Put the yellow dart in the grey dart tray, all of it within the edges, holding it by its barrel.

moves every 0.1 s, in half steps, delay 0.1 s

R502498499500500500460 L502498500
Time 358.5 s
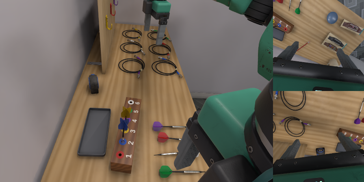C543 R520567403499600499531500405110e555527489 L522551259499600500531501405110e605509218

R501506488499502506460
R500516473499506512460
R502530451499508520460
R500542430497512530470
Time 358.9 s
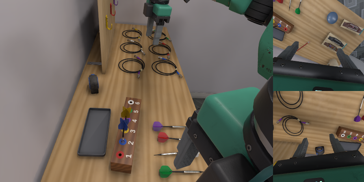C543 R519570399494600499528501404051e553527488 L522551260499600500531500405110e605509219

R501548418496514534500
R503548412496514534500
R501546410496514534500e440506417
R501544410495514536500e439510403
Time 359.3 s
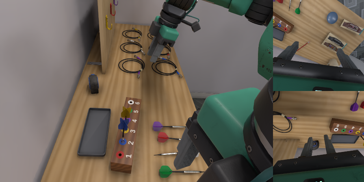C543 R519580381470595499518505402031e544529477 L521551260499600500531500405110e605509219

R500544407495514536500
R496544406495514536500
R489542409496514534500
R485542410496516534500
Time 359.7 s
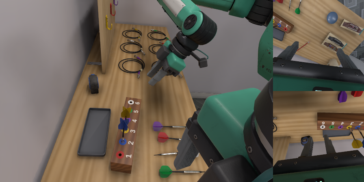C543 R517590362447585502506506400031e531533455 L521551259499600500531500405110e605509219

R478542412495516536500
R469540414495514536500e481528376
R465536426496512532500e489502384 L504498501
R463528440497512528500e494476396
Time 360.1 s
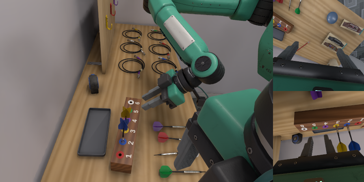C543 R511599343428569507493503400031e524540428 L522551259499600500531501405110e605509219

R467520457497510522500e499476418
R474512471498506516500e501484445 L501498502
R483504486e501492471
R493502496e500498490
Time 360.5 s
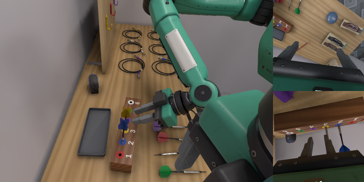C543 R505603334419558511487500401031e523536411 L522551259499600500531501405110e605509219

R500500502500500500500e501500496
hold
hold
hold
hold
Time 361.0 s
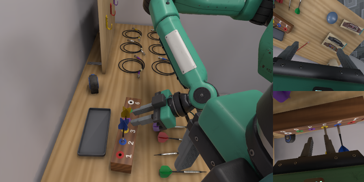C543 R504604334419558511487500401031e523535409 L522551259499600500531501405110e605509218

R503496505
hold
hold
hold
R498506491500500502492
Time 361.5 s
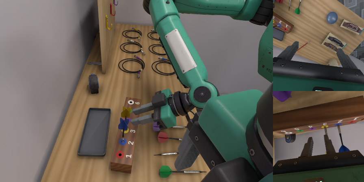C543 R504603334419558511487500401031e523535409 L522551259499600500531501405110e605509218

R493512480
R485518476500498500500
R480520479
R478520489
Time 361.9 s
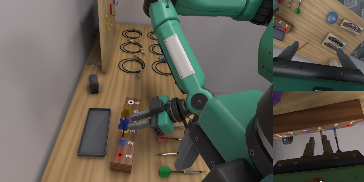C543 R502606330419557511487500401023e523536406 L522551259499600500531501405110e605509218

R480516497
R485512503
R491506502
R498502501
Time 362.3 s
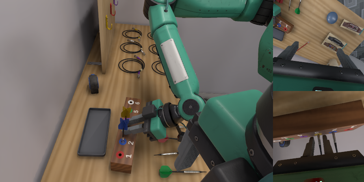C543 R498610329419557510487500401023e523538405 L522551259499600500531501405110e605509218

hold
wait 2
R501498502500500502476
hold
hold
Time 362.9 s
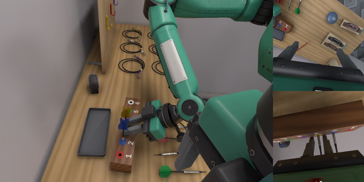C543 R497610329418557510488500401015e523539405 L522551259499600500531501405110e605509218

hold
hold
hold
R500488502
R500478502
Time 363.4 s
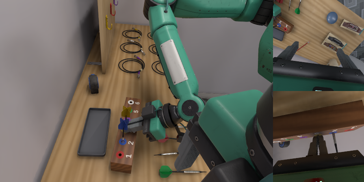C543 R497610329418557510488500401005e523539405 L522551259499600500531501405110e605509218

R501466502
R501458502
R501450502
R500446502
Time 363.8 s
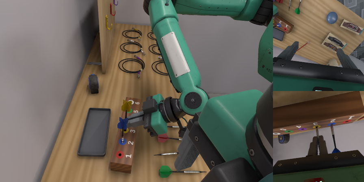C543 R497603329418557510488500401005e523535406 L522551259499600500531501405110e605509218

R501452502
R501456502
R501468502
R500478500
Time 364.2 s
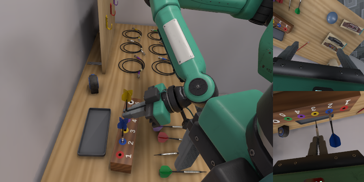C543 R497593329418557510488500401005e523529408 L522551259499600500531501405110e605509218

R500490500
hold
hold
R500494508495504495500
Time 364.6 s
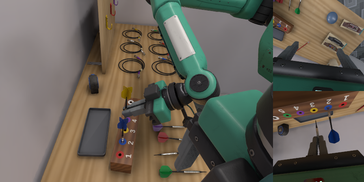C543 R497591329418557510488500401005e523527408 L522551259499600500531501405110e605509218

R499488514488510489500
R493486521481518483500
R489488522478522480500
R485490521478524480500
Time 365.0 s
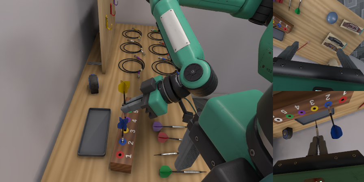C543 R496589332425565511478492403005e523527413 L522551259499600500531501405110e605509218

R485494519478524480500
R484498517476522480500
R482502514476522480500
R481508512477522478500
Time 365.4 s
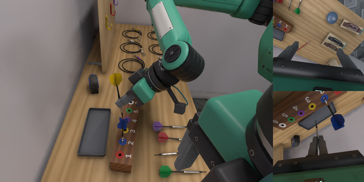C543 R492589335437577511460480411005e523530420 L522551259499600500531501405110e605509218

R479510509477524478500
R478514507476524480500
R478518507476522480500
R476518505476522480500
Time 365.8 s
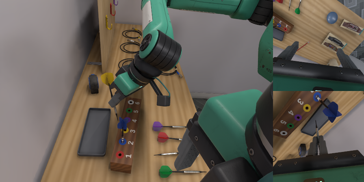C543 R488592337452588506442473423005e523535426 L522551259499600500531501405110e605509218

R477520503476524480500
R477524501476524480500
R480526499476522480500
R480526499476522480500
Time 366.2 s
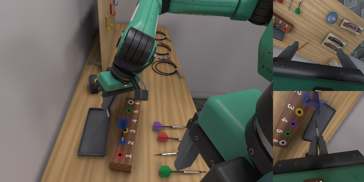C543 R482597337466594497426471440005e524541429 L522551259499600500531501405110e605509218

R480528497477522478500
R481530495478522478500
R481528495476524480500
R485528494476524480500
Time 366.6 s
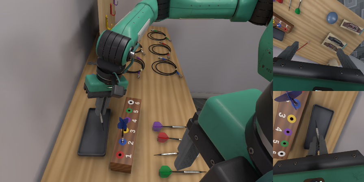C543 R477603336480597485413475458005e525548431 L522551259499600500531501405110e605509218

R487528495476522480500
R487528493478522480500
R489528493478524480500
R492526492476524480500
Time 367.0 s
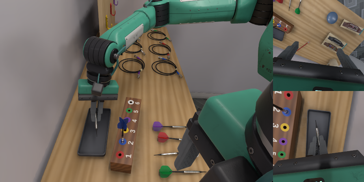C543 R474610335491595470404484477005e526555432 L522551259499600500531501405110e605509218

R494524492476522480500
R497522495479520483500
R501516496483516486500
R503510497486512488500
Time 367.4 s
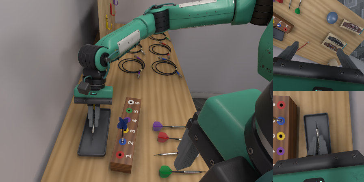C543 R473615333498590456400495494005e528562433 L522551259499600500531501405110e605509218

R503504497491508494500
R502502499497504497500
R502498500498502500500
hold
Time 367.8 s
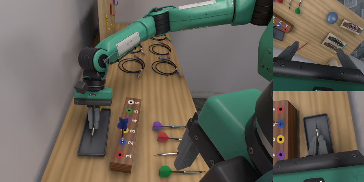C543 R473617332500587451400500500005e529565435 L522551259499600500531501405110e605509218

R502498500500500500500
hold
R502500499
R504510493
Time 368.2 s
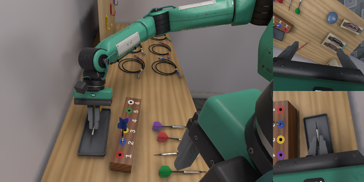C543 R473617332500587451400500500005e529565435 L522551259499600500531501405110e605509218

R507520487
R507526489502498499500
R503524497
R502518500500500500500
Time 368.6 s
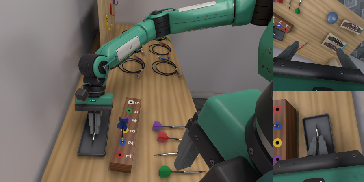C543 R473621330501588452400500499005e529567432 L522551259499600500531501405110e605509218

R502512500
R502506500
hold
hold
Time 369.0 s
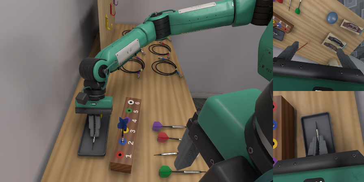C543 R473624330501588452400500499005e530568431 L522551259499600500531501405110e605509218

hold
hold
hold
R504496501
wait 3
R502498500500500500516
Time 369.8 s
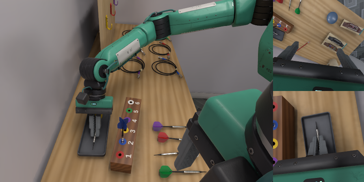C543 R474624330500588452400500499005e530568432 L522551259499600500531501405110e605509218

hold
hold
hold
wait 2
R501476502
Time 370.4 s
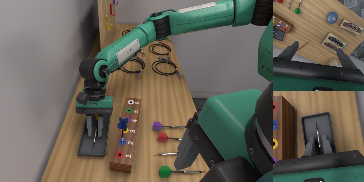C543 R474624330501588452400500499021e530568431 L522551259499600500531501405110e605509218

R501450504
R500420510
R500408516
R499404520
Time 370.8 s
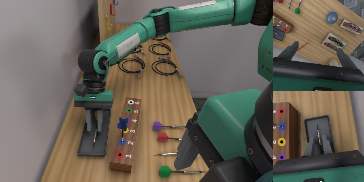C543 R474615331501588452400500499021e529564433 L522551259499600500531501405110e605509218

R501414521
R501434521
R501454515
R502474509
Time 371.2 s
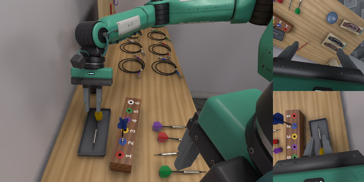C543 R473597335500588452400500499021e527556438 L522551259499600500531501405110e605509218

R503490505
hold
hold
hold
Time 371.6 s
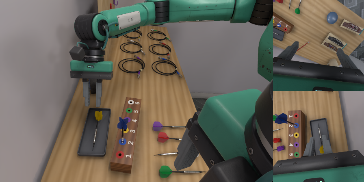C543 R473594336501588452400500499021e527555439 L522551259499600500531501405110e605509218

hold
hold
hold
hold
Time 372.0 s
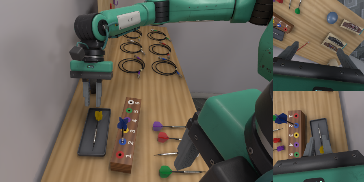C543 R473594336501588452400500499021e527555439 L522551259499600500531501405110e605509218

R502498500
hold
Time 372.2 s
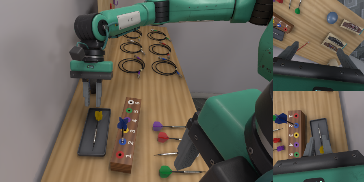C543 R473594336501588452400500499021e527555439 L522551259499600500531501405110e605509218

hold
hold
hold
hold
hold
hold
R502498500
done
